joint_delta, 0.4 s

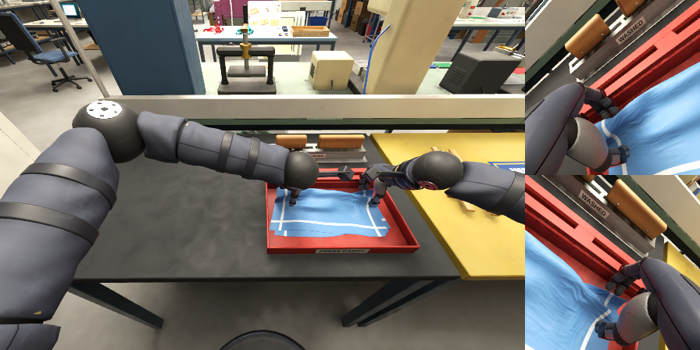R joints 85 74 -92 121 -126 61 -124, 507 -309 44, 0 0 -100, 100 1 0, 44, tips 15 17 125, 24 76 126, 6 77 125, -10 40 66, -22 40 59. L joints 98 5 -106 100 58 -79 103, 505 -82 45, 0 0 -100, -100 0 0, 44, tips 15 -18 124, 24 -76 125, 6 -76 125, -10 -40 66, -21 -39 59. Torso joints 582. Base. Head 0 45. Camera 132 0 496, 71 0 -71, 0 -100 0

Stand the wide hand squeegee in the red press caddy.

R532505528508551541474499t500501500i500500500m500499500r500500499l501500501 L527507534507535477478501t500500500m500500500r500500500l500500500 B500500500 E500501
